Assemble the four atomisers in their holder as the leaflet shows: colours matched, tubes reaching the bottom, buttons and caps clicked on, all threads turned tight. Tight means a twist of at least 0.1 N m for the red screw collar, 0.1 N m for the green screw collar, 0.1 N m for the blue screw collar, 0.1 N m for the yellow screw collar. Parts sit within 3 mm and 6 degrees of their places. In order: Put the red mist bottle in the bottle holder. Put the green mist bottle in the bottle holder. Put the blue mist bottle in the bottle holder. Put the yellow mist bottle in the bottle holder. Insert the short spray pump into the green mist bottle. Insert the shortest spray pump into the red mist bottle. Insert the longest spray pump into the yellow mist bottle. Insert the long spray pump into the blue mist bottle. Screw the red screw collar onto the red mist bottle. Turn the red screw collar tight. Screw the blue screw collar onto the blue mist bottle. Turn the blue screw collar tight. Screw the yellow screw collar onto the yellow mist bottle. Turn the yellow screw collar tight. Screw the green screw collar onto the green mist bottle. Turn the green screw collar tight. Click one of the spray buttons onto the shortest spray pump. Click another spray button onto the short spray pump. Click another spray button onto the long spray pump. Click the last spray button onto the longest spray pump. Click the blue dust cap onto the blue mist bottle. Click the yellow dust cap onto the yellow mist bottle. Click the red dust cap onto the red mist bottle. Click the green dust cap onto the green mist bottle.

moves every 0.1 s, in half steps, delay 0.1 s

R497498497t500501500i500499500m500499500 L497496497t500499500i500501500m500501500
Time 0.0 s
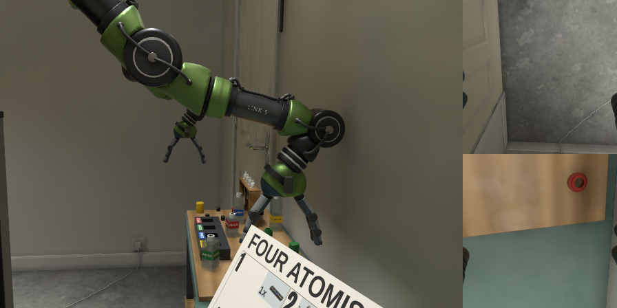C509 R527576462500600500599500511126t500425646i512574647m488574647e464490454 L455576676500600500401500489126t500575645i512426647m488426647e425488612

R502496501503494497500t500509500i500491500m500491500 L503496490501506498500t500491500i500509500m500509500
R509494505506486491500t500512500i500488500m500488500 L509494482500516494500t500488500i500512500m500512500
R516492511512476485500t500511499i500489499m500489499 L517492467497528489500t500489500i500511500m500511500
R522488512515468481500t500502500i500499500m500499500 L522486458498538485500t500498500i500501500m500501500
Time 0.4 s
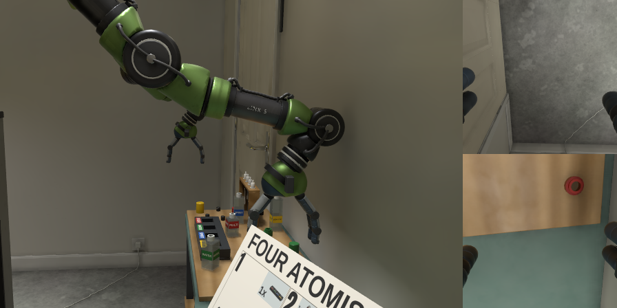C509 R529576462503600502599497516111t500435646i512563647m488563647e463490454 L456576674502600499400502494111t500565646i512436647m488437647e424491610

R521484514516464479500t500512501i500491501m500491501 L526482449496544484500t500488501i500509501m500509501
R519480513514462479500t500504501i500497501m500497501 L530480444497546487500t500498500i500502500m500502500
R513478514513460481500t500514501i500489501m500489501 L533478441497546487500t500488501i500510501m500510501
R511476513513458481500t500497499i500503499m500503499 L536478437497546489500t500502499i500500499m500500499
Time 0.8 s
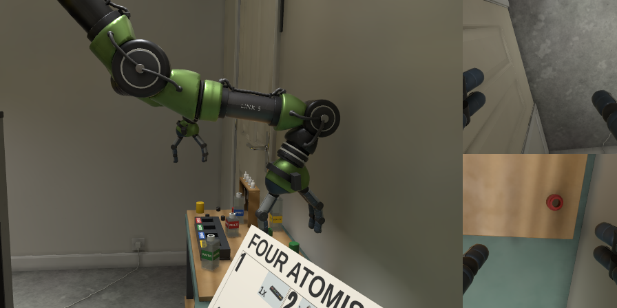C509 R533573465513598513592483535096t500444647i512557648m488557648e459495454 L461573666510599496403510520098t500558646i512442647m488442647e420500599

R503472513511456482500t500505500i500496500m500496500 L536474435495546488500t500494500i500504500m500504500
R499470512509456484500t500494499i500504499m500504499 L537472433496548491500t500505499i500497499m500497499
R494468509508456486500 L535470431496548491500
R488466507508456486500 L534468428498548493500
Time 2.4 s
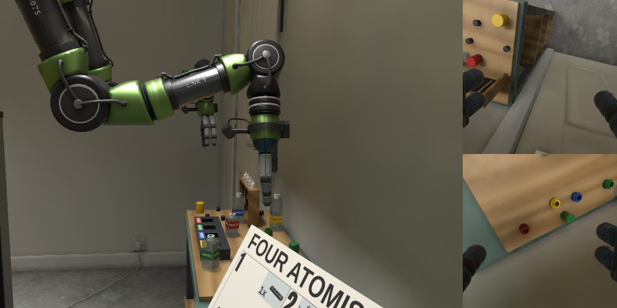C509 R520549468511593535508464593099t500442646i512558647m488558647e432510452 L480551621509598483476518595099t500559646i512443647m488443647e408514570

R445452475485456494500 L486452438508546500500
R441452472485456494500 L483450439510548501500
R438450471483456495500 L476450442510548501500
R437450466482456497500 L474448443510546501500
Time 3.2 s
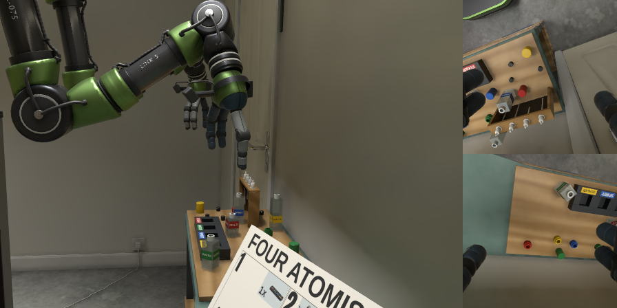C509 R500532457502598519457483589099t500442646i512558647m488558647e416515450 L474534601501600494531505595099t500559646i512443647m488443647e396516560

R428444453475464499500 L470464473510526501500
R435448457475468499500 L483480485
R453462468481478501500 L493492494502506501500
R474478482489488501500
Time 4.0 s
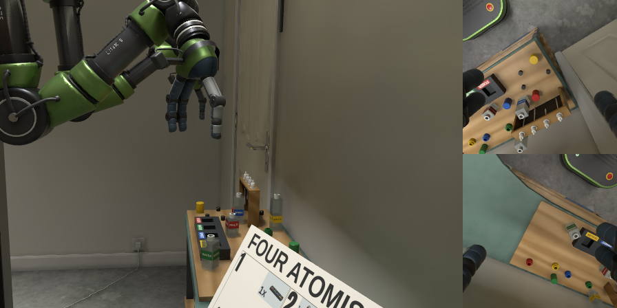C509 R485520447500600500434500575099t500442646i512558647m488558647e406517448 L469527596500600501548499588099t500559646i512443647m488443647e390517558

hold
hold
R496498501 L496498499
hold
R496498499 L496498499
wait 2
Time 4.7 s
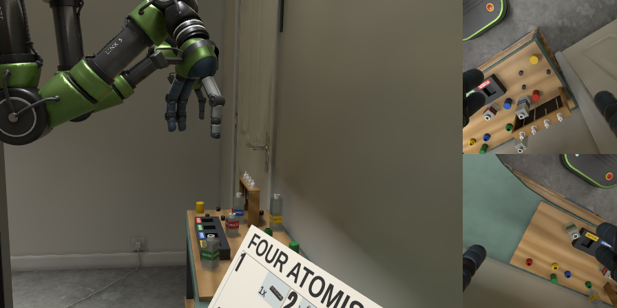C509 R485520447500600500434500575099t500442646i512558647m488558647e406517448 L468527596500600501548500588099t500559646i512443647m488443647e390517558

hold
B501501501
B506508508
R498500501 L498500499 B512516517
B515520521
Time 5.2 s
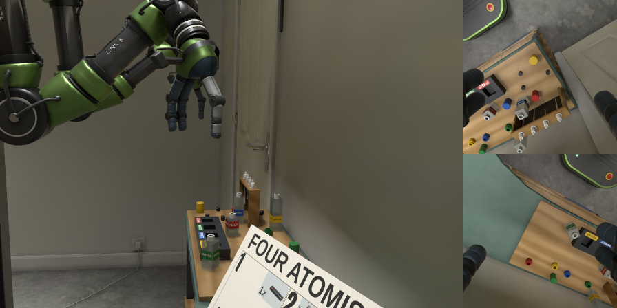C509 R485520448500600500434500575099t500442646i512558647m488558647e407517450 L468526597500600501547499588099t500559646i512443647m488443647e390517559

B511515515
hold
hold
hold
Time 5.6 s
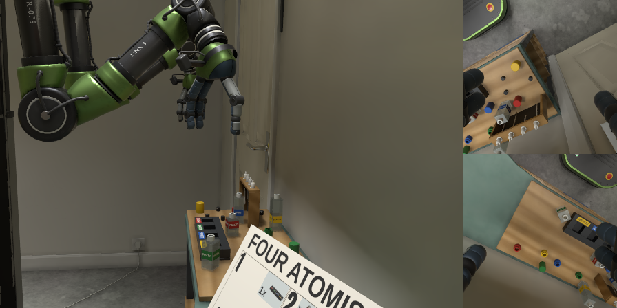C509 R493520463499600499431500572099t500442646i512558647m488558647e413517458 L469528611500600500544501590099t500559646i512443647m488443647e391517567

hold
hold
hold
hold
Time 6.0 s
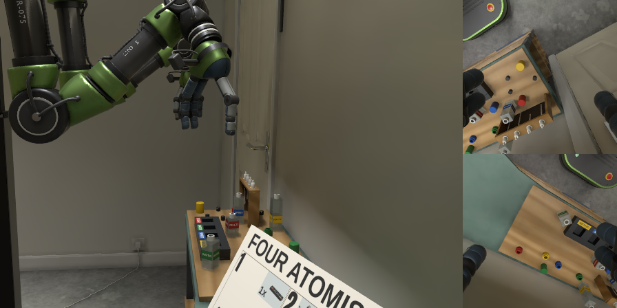C509 R490519458500600501431500572099t500442646i512558647m488558647e412517458 L467526606500600501544499590099t500559646i512443647m488443647e391517566

hold
hold
hold
hold
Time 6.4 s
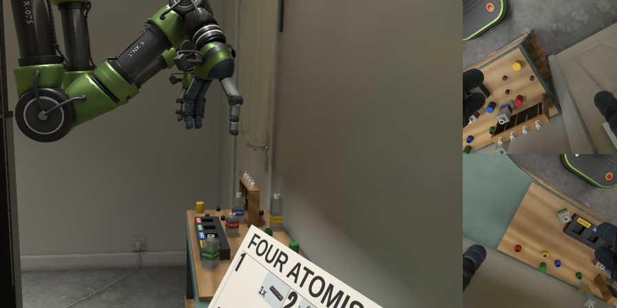C509 R492520461500600500431500572099t500442646i512558647m488558647e413517458 L468527609500600500544500590099t500559646i512443647m488443647e391517567

hold
R502510520500504500500t500503500i500497500m500497500
R507524542500506500500t500511500i500489500m500489500
R509538568500510500500i500489500m500489500
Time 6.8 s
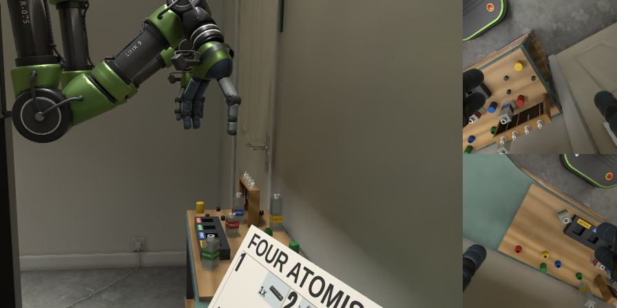C509 R491520460500600500431500572098t500442646i512557647m488557647e413517458 L468527608500600501544499590099t500559646i512443647m488443647e391517566

R512550586500514500500t500511500i500489500m500489500
R513558601500516500500t500511500i500489500m500489500
R515564608501518498500t500511500i500488500m500488500
R515566614501520498500t500511500i500488500m500488500
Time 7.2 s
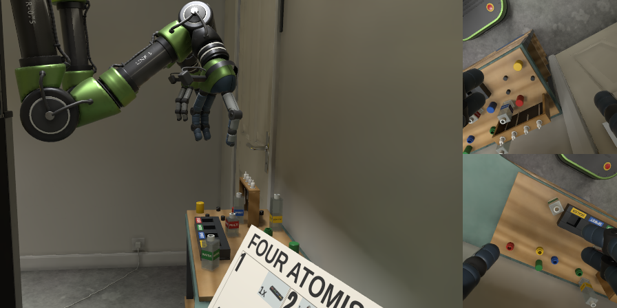C509 R494528474500600500437500577070t500456646i512544647m488544647e414516460 L468527608500600501544499590099t500559646i512443647m488443647e391517566

R516568617501520498500t500502500i500498500m500498500
R516568617502520501500t500511498i500492499m500492499
R516568617502518501500t500503499i500498499m500498499
R517566615502520501500t500511498i500491499m500491499
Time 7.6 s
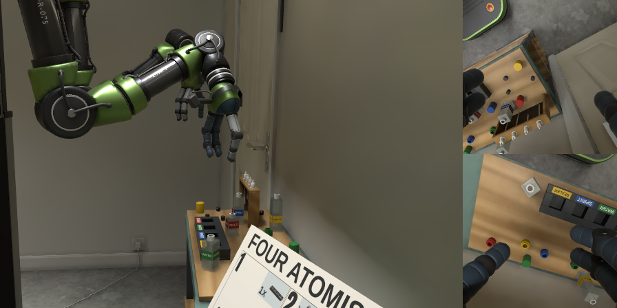C509 R496538492500600499445501583054t500464646i512535647m488535647e420515466 L468527608500600501544499590099t500559646i512443647m488443647e391517566

R517566615503520499500t500500501i500498500m500498500
R517566615503520499500t500506499i500495499m500495499
R515570614503518499500t500496501i500501501m500501501
R515576608501518498500
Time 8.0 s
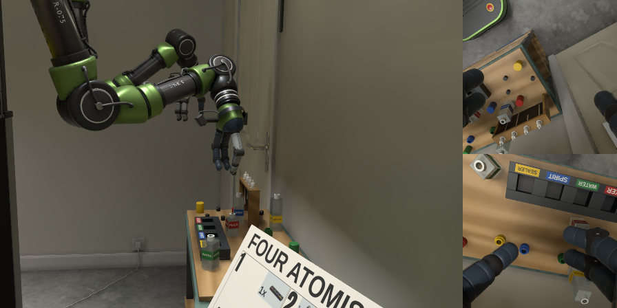C509 R499550512500600499455500589040t500472645i512529646m488529646e428512476 L468527608500600501544499590099t500559646i512443647m488443647e391517566

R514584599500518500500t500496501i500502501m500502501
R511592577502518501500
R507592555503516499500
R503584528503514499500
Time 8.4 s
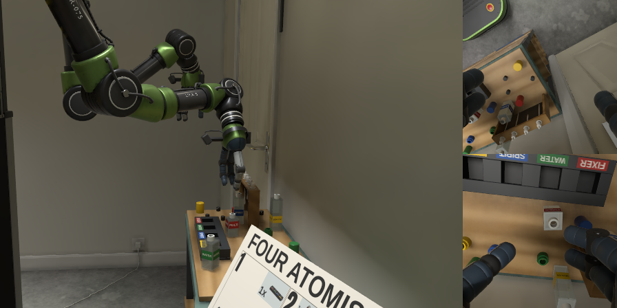C509 R502564531500600499465501594043t500469646i512529647m488529647e436506488 L468527608500600501544499590099t500559646i512443647m488443647e391517566

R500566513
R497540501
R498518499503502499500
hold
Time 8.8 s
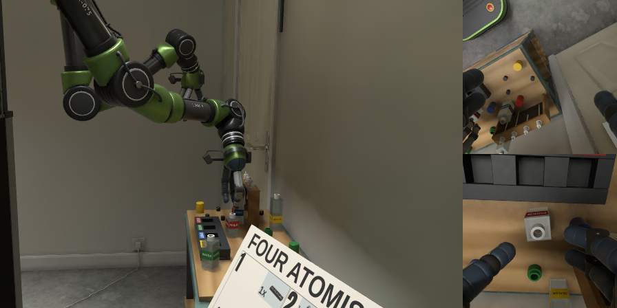C509 R503579537500600499473501596043t500469646i512529647m488530647e440502493 L468527608500600501544500590099t500559646i512443647m488443647e391517566

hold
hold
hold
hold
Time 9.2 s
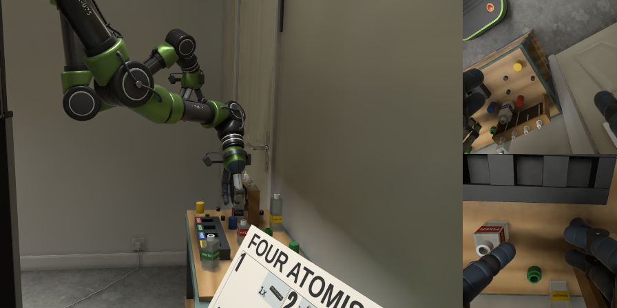C509 R503580537500600500473500596043t500469646i512529647m488530647e440502493 L468527608500600501544500590099t500559646i512443647m488443647e391517566

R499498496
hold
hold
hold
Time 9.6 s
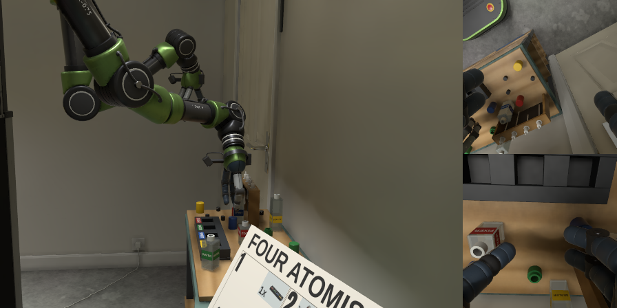C509 R503580537500600500473500596043t500469646i512529647m488529647e440502493 L468527608500600500544500590099t500559646i512443647m488443647e391517566

R500480494500502500500
R504462489500504500500
R511446472500506500500
R519442454500508500500
R531454432500508500500
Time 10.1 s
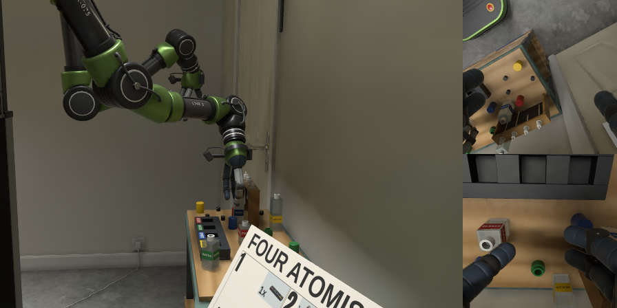C509 R504575535500600500475500597043t500469646i512529647m488530647e440503491 L468527608500600500544500590099t500559646i512443647m488443647e391517566

R537476419499510502500
R532512428499510502500
R523544451498508499500
R509558473498506499500
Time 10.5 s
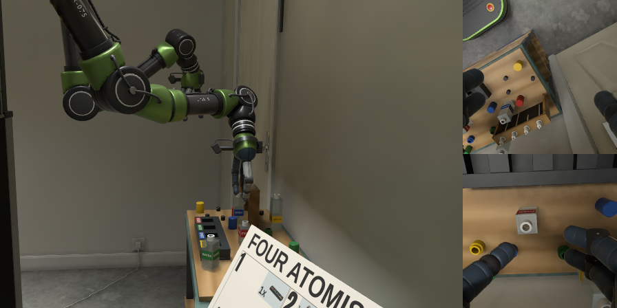C509 R510570523500600500480500598043t500469646i512529647m488529647e441505486 L468527608500600500544500590099t500559646i512443647m488443647e391517566

R502552488
R499532496
hold
hold
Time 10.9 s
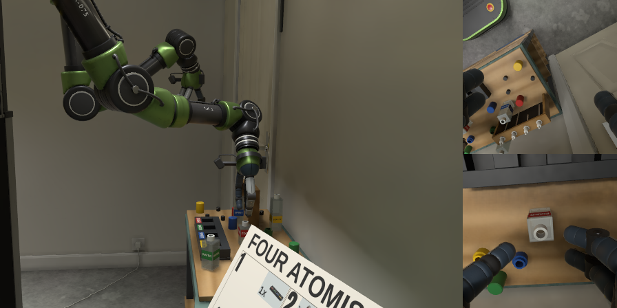C509 R511578520500600499483501599043t500469646i512529647m488530647e442504485 L468527608500600501544500590099t500559646i512443647m488443647e391517566

hold
R499510497
R498524499503500499500
R498536499
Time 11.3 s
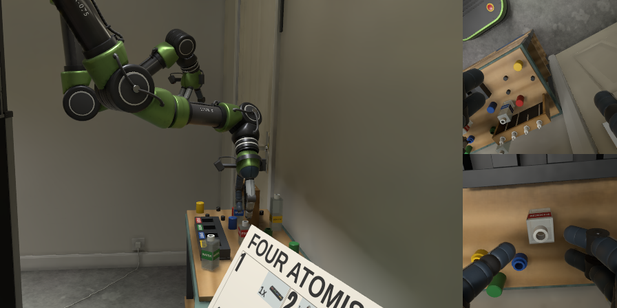C509 R512580520500600499483501599043t500469646i512529647m488530647e442504486 L468527608500600501544500590099t500559646i512443647m488443647e391517566

R498540499
R499540497
R497538497500498500500
R498532499
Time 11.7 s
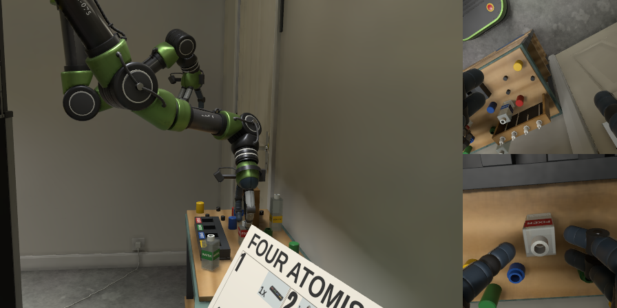C509 R512588520500600500483500599043t500469646i512529647m488530647e444503487 L468527608500600501544500590099t500559646i512443647m488443647e391517566

R498524499
R498514499
R497506497
hold
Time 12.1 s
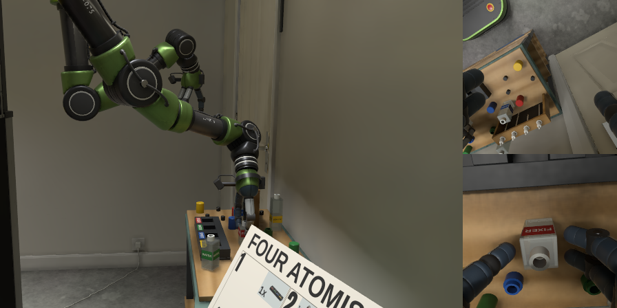C509 R512592520500600500482500598043t500469646i512529647m488530647e446501488 L468527608500600501544500590099t500559646i512443647m488443647e391517566

hold
hold
Rt500505500i500495500m500495500
hold
Rt500505500i500495500m500495500
